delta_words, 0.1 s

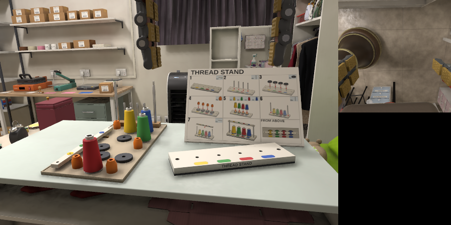R 51 22 294, 0 100 0, 98 0 -17, 132. Base. Camera 1142, -1 25 97, 100 3 0

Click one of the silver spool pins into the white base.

R down 4
